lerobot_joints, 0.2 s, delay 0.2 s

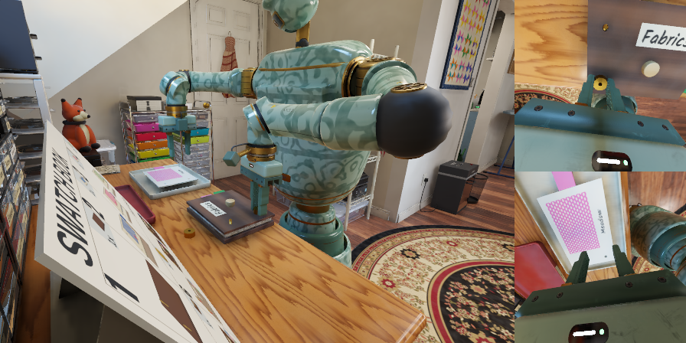R joints 106 65 -98 131 -124 103 -55, 402 -258 109, 0 1 -100, -100 0 0, 44. L joints 91 40 -95 133 107 -105 119, 367 133 49, 2 0 -100, -13 -99 0, 22. Torso joints 225. Base. Camera 714 567 317, -59 -75 -31, -79 61 2
{"right_j1.pos": 106.4, "right_j2.pos": 64.6, "right_j3.pos": -97.7, "right_j4.pos": 131.3, "right_j5.pos": -123.9, "right_j6.pos": 102.8, "right_j7.pos": -55.2, "right_grip.pos": 40, "left_j1.pos": 91.4, "left_j2.pos": 40.3, "left_j3.pos": -95.3, "left_j4.pos": 132.9, "left_j5.pos": 106.7, "left_j6.pos": -105.1, "left_j7.pos": 119.4, "left_grip.pos": 20, "t1.pos": 224.5, "forward.pos": 0.0, "left.pos": 0.0, "turn_left.pos": 0.0}

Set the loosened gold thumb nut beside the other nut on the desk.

{"right_j1.pos": 106.3, "right_j2.pos": 64.6, "right_j3.pos": -97.7, "right_j4.pos": 131.3, "right_j5.pos": -123.9, "right_j6.pos": 102.7, "right_j7.pos": -55.2, "right_grip.pos": 40, "left_j1.pos": 93.9, "left_j2.pos": 40.4, "left_j3.pos": -96.1, "left_j4.pos": 133.7, "left_j5.pos": 108.1, "left_j6.pos": -104.2, "left_j7.pos": 142.6, "left_grip.pos": 0, "t1.pos": 225.0, "forward.pos": 0.0, "left.pos": 0.0, "turn_left.pos": 0.0}
